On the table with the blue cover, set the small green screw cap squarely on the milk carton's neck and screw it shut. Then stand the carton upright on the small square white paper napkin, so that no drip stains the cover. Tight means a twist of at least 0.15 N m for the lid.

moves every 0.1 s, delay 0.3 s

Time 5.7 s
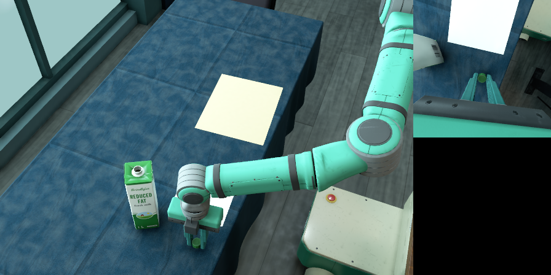C548 R493765394501600504598500481026e586669398

R487453510504483500500e494478500
R486450509504483500500e494477500
R485450509504483500500e494477501
R485450508504482501500e494477501
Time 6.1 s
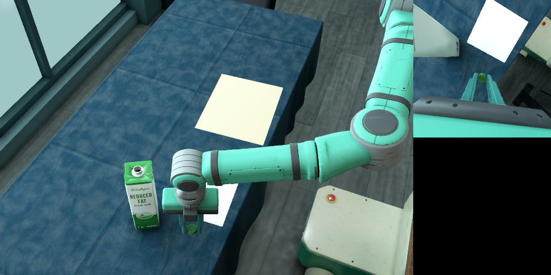C548 R489747397499600509600500507026e585660397

R485450509504482501500e495477501
R485451509504483501500e495477502
R482455510503483501500
R479460511503482502500
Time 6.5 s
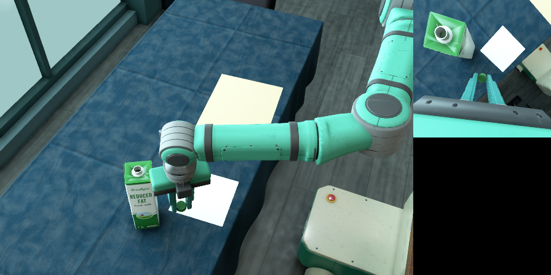C548 R482726401495599513594500533026e582650397

R476470512503482502500
R474479512503483502500
R474490512503485502500e486494508
R479498510502488502500
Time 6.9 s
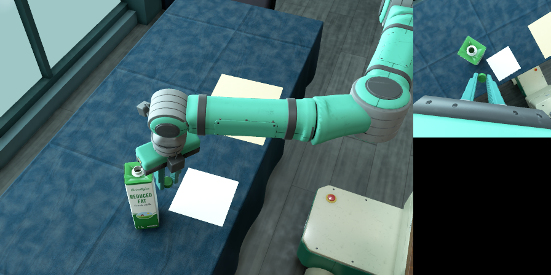C548 R474709406489598516582500557026e578642400

R484502506501491502500
R488502505501494502500
R493501502500496501500
R496501500
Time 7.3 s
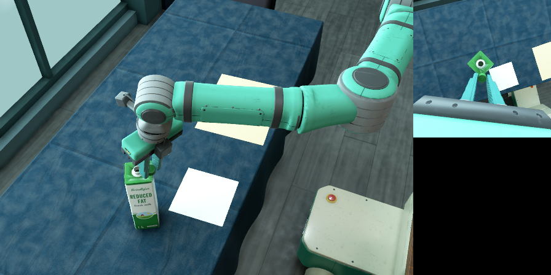C548 R464707410484597517571499571026e572641403

R498500500500499500500
hold
hold
hold
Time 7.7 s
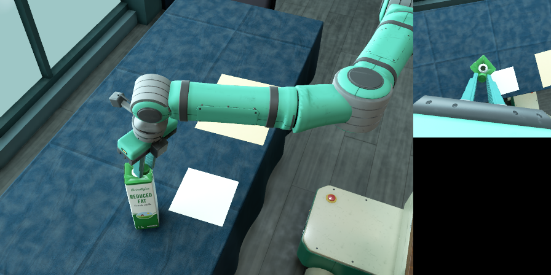C548 R462707411482597516568500574026e571642403

hold
R496506505
R492511509
R491511510
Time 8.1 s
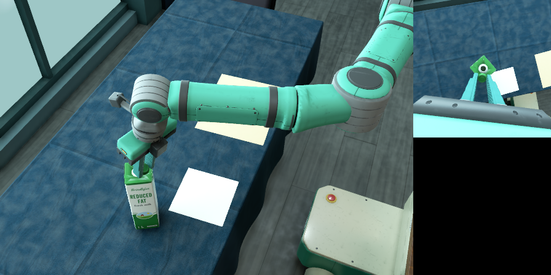C548 R462707411482597516568500574026e571642403

R494507507
R495505505
R496504504
R497502503
